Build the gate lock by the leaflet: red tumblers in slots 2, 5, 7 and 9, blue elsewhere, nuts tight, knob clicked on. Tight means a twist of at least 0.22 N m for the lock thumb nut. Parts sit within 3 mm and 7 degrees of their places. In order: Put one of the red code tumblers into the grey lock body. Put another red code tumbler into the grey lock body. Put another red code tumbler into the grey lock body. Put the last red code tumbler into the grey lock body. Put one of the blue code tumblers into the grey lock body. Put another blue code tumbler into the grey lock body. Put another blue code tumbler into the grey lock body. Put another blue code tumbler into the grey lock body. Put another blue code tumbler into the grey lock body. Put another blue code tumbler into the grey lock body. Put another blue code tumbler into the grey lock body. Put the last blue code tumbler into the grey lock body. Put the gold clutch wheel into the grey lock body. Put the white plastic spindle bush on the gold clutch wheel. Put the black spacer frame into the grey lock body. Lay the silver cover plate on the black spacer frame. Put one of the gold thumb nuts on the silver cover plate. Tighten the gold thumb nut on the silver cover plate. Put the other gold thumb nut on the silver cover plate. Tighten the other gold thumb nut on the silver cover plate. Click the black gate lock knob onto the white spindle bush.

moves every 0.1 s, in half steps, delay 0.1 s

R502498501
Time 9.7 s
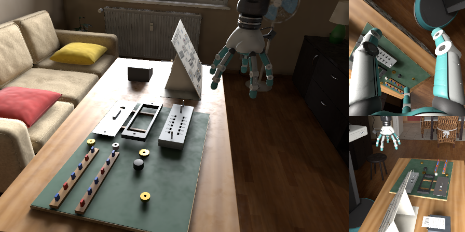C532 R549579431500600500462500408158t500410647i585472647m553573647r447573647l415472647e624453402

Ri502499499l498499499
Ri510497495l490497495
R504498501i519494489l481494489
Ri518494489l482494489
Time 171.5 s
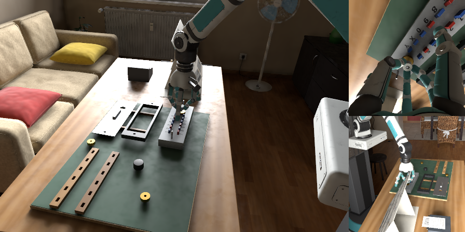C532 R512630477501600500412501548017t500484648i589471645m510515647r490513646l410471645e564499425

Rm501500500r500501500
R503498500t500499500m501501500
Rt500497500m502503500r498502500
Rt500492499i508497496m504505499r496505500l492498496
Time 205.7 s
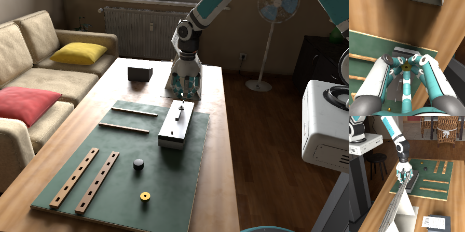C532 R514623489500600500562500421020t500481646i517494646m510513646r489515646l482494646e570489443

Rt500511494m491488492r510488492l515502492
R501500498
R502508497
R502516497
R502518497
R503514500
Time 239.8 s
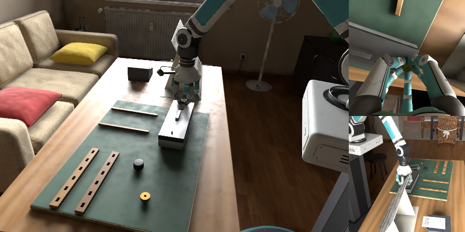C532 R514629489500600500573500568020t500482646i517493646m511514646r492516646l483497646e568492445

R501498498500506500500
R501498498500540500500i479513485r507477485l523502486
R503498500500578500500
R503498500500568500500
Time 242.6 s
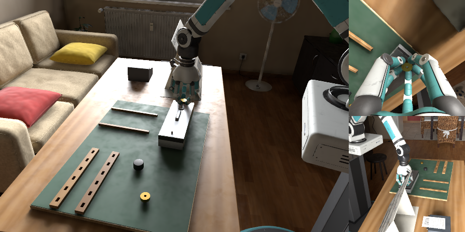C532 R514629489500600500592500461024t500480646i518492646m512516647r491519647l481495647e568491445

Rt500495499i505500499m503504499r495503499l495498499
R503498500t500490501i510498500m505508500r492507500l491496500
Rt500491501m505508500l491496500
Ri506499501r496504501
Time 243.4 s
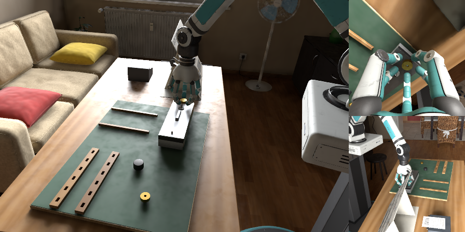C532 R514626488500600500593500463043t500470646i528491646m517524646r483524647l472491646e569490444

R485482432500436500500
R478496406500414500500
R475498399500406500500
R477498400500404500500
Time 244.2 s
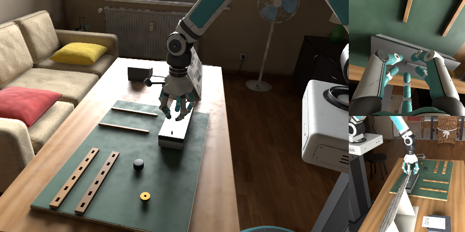C532 R504624449500600501561499579042t500471646i528491646m517524646r483524647l472491646e566484425

R477498400499406502500i501500500m501501500
R478500399498406499500t500501500i499500500m500499500r501498499l501500500
R477498400498404499500t500504498i495502498m497495498r504494497l506502498
R479498401500404500500t500501500i500500501m500500501r499500500l501500500
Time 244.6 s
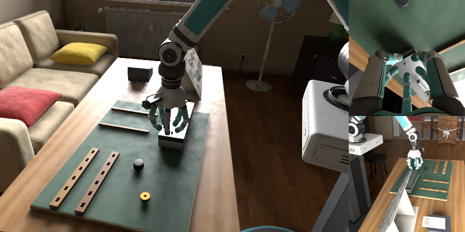C532 R497624425500600501486499599037t500473645i525492645m516522645r485521645l475492646e563483414

R479498401499404502500t500499501i501500501m500500501r499502501
R479498401497404500500t500498501
R479498401498406499500
R477498400500406500500
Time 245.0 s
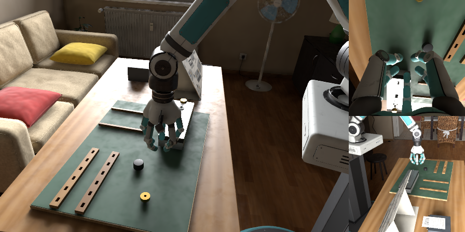C532 R493624406500600501431499572041t500471647i527491647m517523647r483523647l473491646e560485404

R477498400500404500500
R479498401497404500500
R477500403497404500500
R481512414498416499500
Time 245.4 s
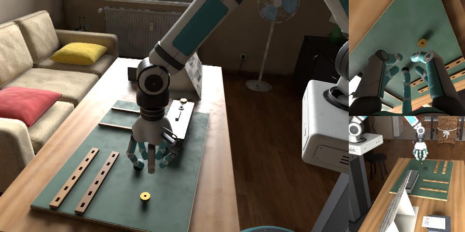C532 R487624384500600500400500509041t500471646i527491647m517523647r483523647l473491646e558488395

R487534433500436500500
R493548461499462502500
R498548486
R503532500
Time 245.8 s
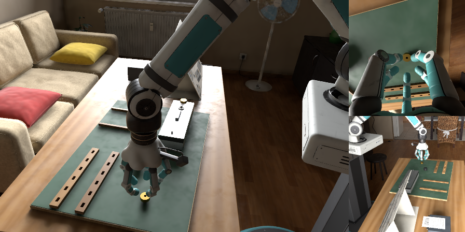C532 R485633374500600501403500477041t500471646i527491647m517523647r483523647l473491646e552495389

R503514502499500502500
R503502502500500500500
hold
hold
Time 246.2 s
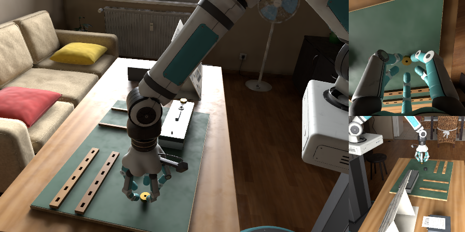C532 R485635374500600500403500477041t500471646i527491647m517523647r483523647l473491646e551496389

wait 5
R503496502
hold
hold
R502500501
R503510502
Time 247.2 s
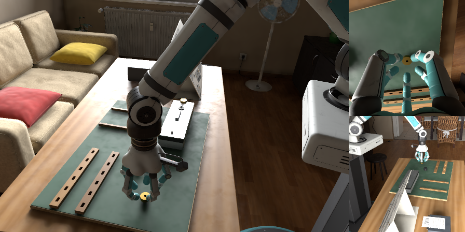C532 R485635375500600500403500477041t500471646i527491647m517523647r483523647l473491646e551496389

R504522501t500501500i498501500m499499500r501498500l501500500
R504526501t500505500i495502500m497496500r503496500l504501500
R502522501
R503512502t500505500i495502500m497496500r503496500l504502500
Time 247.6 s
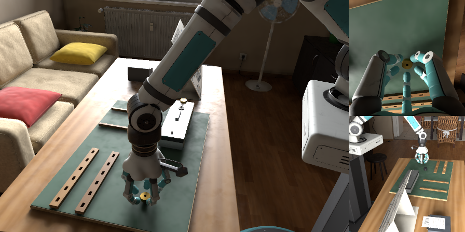C532 R485641375500600500403500477034t500475647i524492647m515520647r485521647l476492646e549499389

Rt500505500i495501500m497496500r503496500l504502500
Rt500505500i495501500m497496500r503496500l504502500
Rt500505500i494502500m496496500r503495500l504501500
Rt500505500i494502500m496496500r503495500l504501500
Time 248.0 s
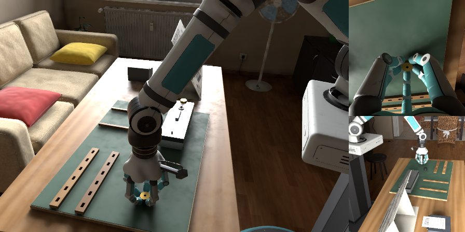C532 R485641375500600500403500477024t500480647i519494647m512516647r488517647l480494646e549499389

Rt500500499i499500499m499499499r500499499l504501500
Rt500499499r500500499l504501500
Rt500504499i494502498m497496498r503496498l502501499
Rt500508497i488504495m494491495r507491495l506502496
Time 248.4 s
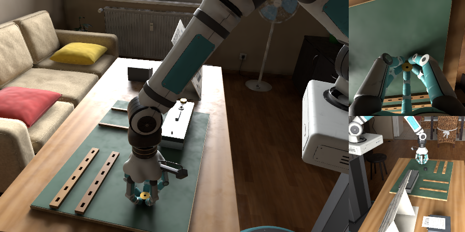C532 R485641375500600500403500477024t500480647i519494647m512516647r488516647l483494647e549499389

Rt500511496i485505493m492488494r509488494l510503494
hold
R503494500i487505493
R503474500
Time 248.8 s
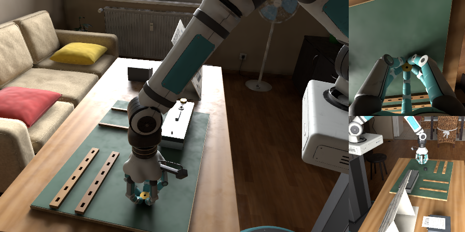C532 R485641375500600500403500477021t500481647i517494647m510515647r489515648l483494646e549499389

R502450501r508489493
R502426504
R504416508500494500500
R510428529500468500500
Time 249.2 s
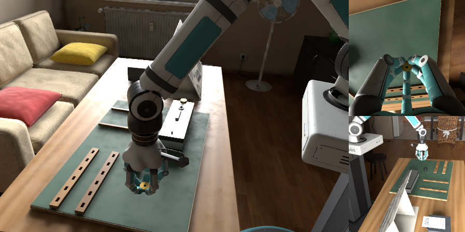C532 R486627375500600500403500476021t500481647i517494647m510515647r489515647l483494646e555491390

R516452551500438500500i487506493r509488493l511503494
R521476567500420500500t500511495i485506492m492488493r510487492l513504493
R523492574501414498500t500512494i484507491m491487492r510486491l514504492
R523498577501412498500m490486491r511485490l515504492
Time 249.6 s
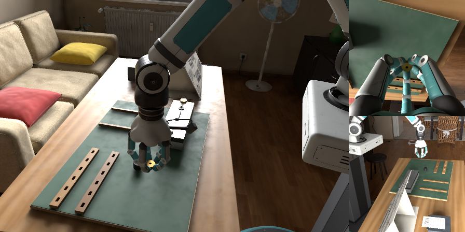C532 R489621388500600500429500430021t500482647i517494647m510515647r489515647l483495646e560485397

R523498577500410500500
R524496575500410500500m491486491
R524498575500410500500
R522498576502410501500
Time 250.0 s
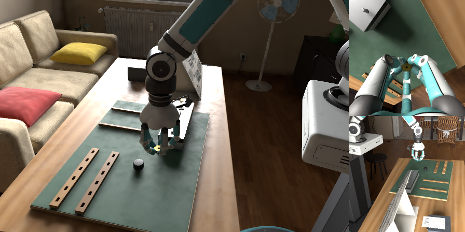C532 R494621405500600499488499401021t500482647i517494647m510515647r489515647l483494646e563483404

R522498576502410501500
R523496574503412500500
R523498574503412500500
R523498574500412500500
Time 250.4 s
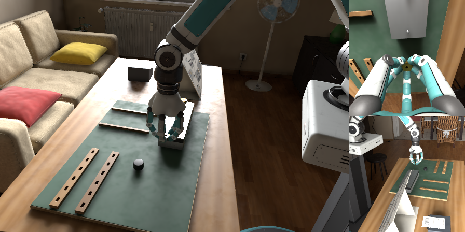C532 R498621420500600500551500414020t500482647i517494647m510515647r489515647l483494646e565481411

R524500573500414500500
R520504559502430501500
R513510541502450501500
R508508522501472498500
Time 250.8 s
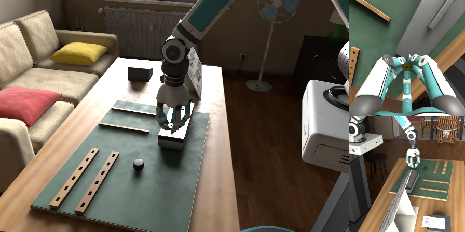C532 R502622433499600500587500450020t500482647i517494647m510515647r489515647l483494646e566481417

R504502508
hold
hold
hold
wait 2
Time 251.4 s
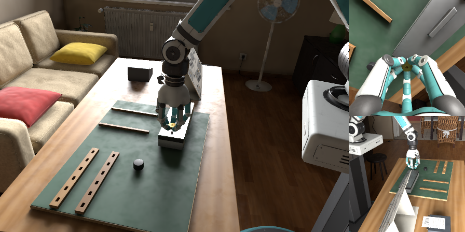C532 R502623434500600500589500454020t500482647i517494647m510515647r489515647l483494646e566482417

R503508502
R506516502
R506518502t500512493i485508491m492486491r510484490l515505491
R503514502
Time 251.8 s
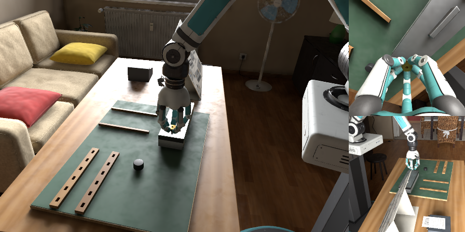C532 R503626434500600500589500454020t500482647i517494647m510515647r489515647l483495646e564483418

R502508501
Rt500510495i487507493m493488493r509486492l513504493
Rt500509496i489506494m494489494r507488493l510503494
hold
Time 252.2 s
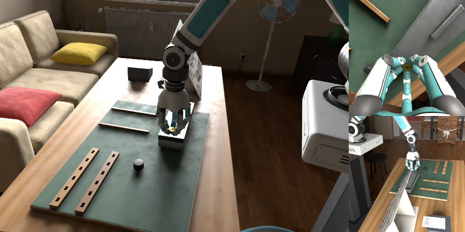C532 R503627434500600500589500454021t500482647i517494648m510515647r489515648l483495646e563484418

hold
R502502501t500509496i490506495m495490495l510503495
R502508501499508502500t500508496r507489494
R502506501499544502500m495491495l509503496
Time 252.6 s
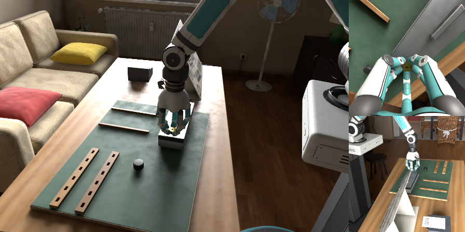C532 R502628434500600500588500452021t500482647i517494648m511515647r488515648l483495646e563484418

R504502501500584500500t500509495i489506494m494490494r508489493l510503495
R504504501500604500500t500510495i488507493m493489494r508487492l512503494
R503504500500608500500i487507493m493488493r509486492l513503493
R504502501500610500500
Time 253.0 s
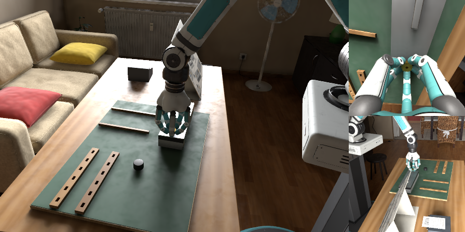C532 R503628434500600500538500407021t500482647i517494648m511515647r489515647l483495646e563484418

R504502501500610500500
R504502501500608500500m492489493
R504502501500608500500
R504502501500610500500
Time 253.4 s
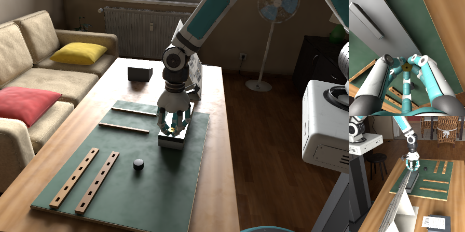C532 R503628434500600500460500408021t500482647i517494648m511515647r489515647l483495646e563484418

R504502501500610500500
R503502500500608500500
R503502500500608500500
R504502501499610502500
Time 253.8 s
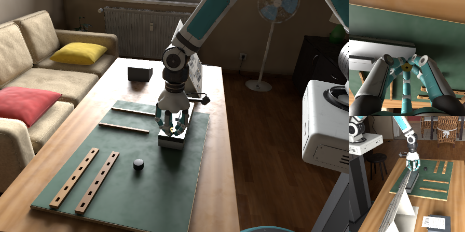C532 R503628434500600500407500464021t500482647i517494648m510515647r489515647l483495646e563484418

R504504501499610502500
R504504501500608500500i488508493
R503502500500608500500
R503502500500610500500
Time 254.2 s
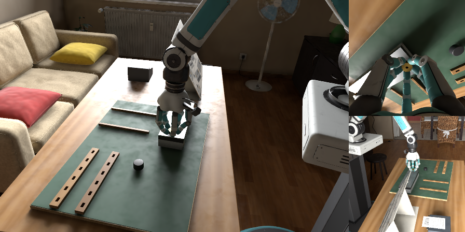C532 R503628434500600501414499551021t500482647i517494648m510515647r489515648l483495646e563484418

R504504501500610500500
R504504501500608500500
R504502501499608502500
R504502501499608502500
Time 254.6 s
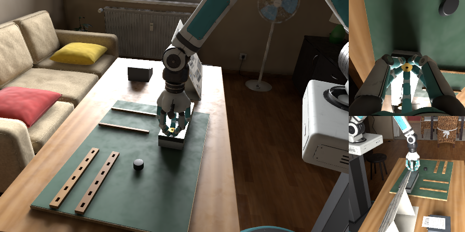C532 R503628434499600500476499597021t500482647i517494648m510515647r489515648l483495646e563484418

R503504500500610500500
R503504500498610499500
R503502502499608502500
R503504502500608500500
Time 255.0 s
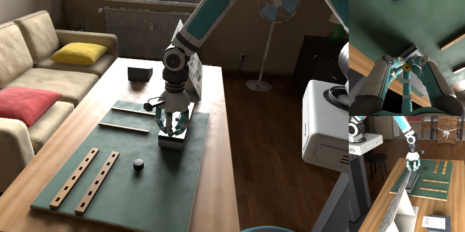C532 R503628434500600500544500590021t500482647i517494648m510515647r489515648l483495646e563484418

R503504500500610500500
R503502500500610500500
R504502501499608502500m493489494r509486491l513502493
R504504501499608502500i488507493m493490494r508487492l512502494
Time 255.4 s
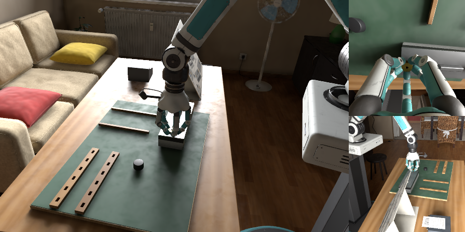C532 R503628434500600500595500532021t500482647i517494648m510515647r489515648l483495646e563484418

R504504501500582500500t500505498i494504497m497495497r504494496l506501497
R503504500500538500500t500500499i500501500m499500500r500500501l500501500
R503502500500510500500t500499500i501500500m500501500r500501500l499500500
Rr499500500
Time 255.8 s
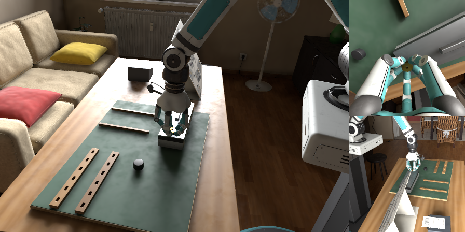C532 R502628434500600500600500495023t500481647i518494648m511516648r488517648l482495646e563484418

Rt500499500i501500499m500500499r500500499l499499499
Rt500498500m501501500r499501500l499499500
Rt500495500i505499500m504504500r497505500l495498500
Rt500493499i509498499m505506499r496506499l493497500
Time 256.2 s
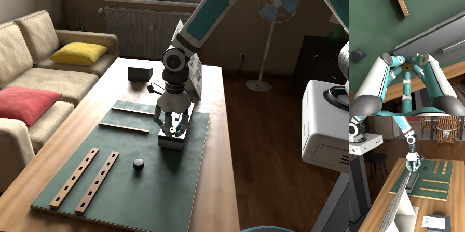C532 R503629434500600500600500495028t500478647i520493647m512518647r487518648l480494646e562485418

Rt500495499i507498499m504504499r497504499l494498500
Rt500498500i503499500m502502500l497499501
hold
Ri499500500
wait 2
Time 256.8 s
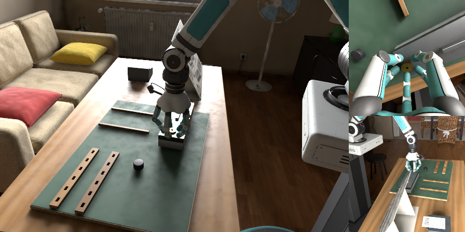C532 R503629434500600500600500495037t500473647i526492647m516522647r484522647l474492647e562485418

R503496502500456500500
R503494502500412500500
R503496502500394500500
R503498500500394500500
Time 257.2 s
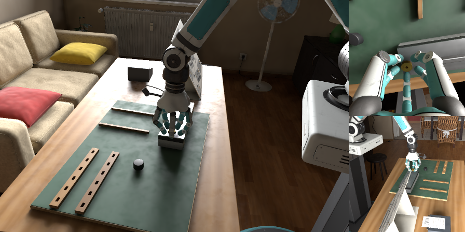C532 R503628434500600500589500545037t500473647i526492647m516522647r484522647l475492647e563484418

R503498500500392500500
R502498501500392500500
R503498502500392500500
R503498502500394500500
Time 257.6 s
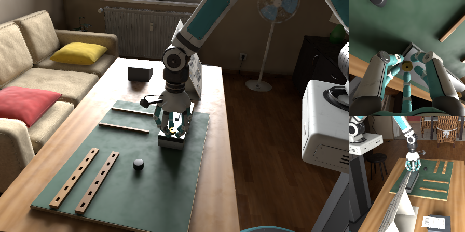C532 R503628434500600500530500595037t500473647i526492647m516522647r484522647l475492647e563484418

R502498501500394500500
R502498501500392500500
R503498500500392500500
R503498500500392500500
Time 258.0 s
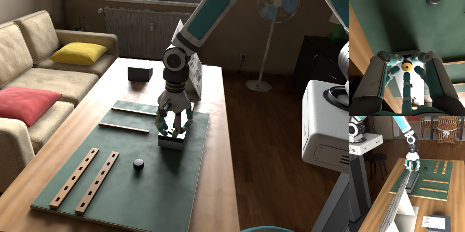C532 R503628434500600500453500588037t500473647i526492647m516522647r484522647l475492647e563484418

R502498501500394500500
R502498501500394500500
R502498501500392500500
R502498501500392500500
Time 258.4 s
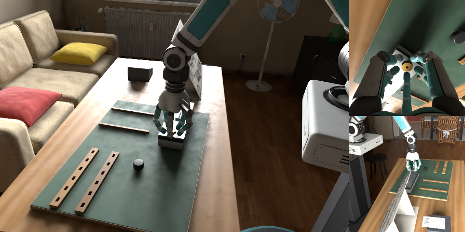C532 R503628434500600500404500528037t500473647i526492647m516522647r484522647l475492647e563484418

R503500502500392500500
R504500501500392500500
R503498500500394500500
R503498500500394500500
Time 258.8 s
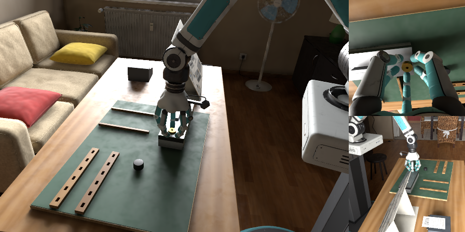C532 R503628434500600500413500451037t500473647i526492647m516522647r484522647l475492647e563484419

R502498501502392501500
R502498501502392501500
R502498501500392500500
R502498501500394500500
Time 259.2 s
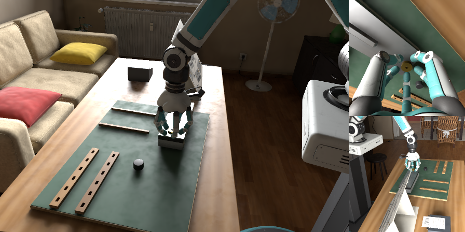C532 R503628434500600500474500403037t500473647i526492647m516522647r484522647l475492647e563484418

R504498501500394500500t500501500i499500500m499499500r501499500l502500500
R504498501500392500500t500505500i496502500m497496500r503496500l505502500
R502498501500392500500t500505500i495502500m496496500l505502500
R502498501502392501500t500505500i495502500m496495500r503495500l505502500
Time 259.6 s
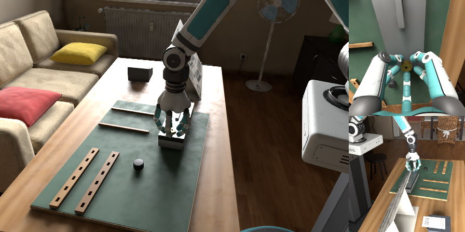C532 R503628434500600500551500414031t500477647i523493647m514519647r486519647l478493647e563484418

R503498500502394501500t500505500i495501500m496495500r503495500l506502500
R503498500500422500500t500505500i495501500m497495500r503495500l506502500
R502498501500464500500t500501500i495502500m496495500r504495500l504501500
R503500502500518500500i499500500m500498499r503497500l501501499
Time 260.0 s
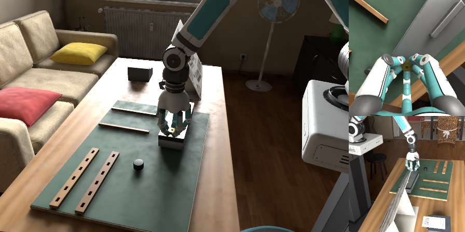C532 R503628434500600500588500453023t500480648i519494648m511516648r488515648l482493648e563484418

R503502502500570500500t500505497i495501497m496493496r504496497l507503496
R503502502500600500500t500510495i490503494m494490493r506492493l512505493
R503500502499608502500t500512494i487505493m491488492r507488492l515504492
R503500502499608502500t500511495i489505494r506488493l515503493
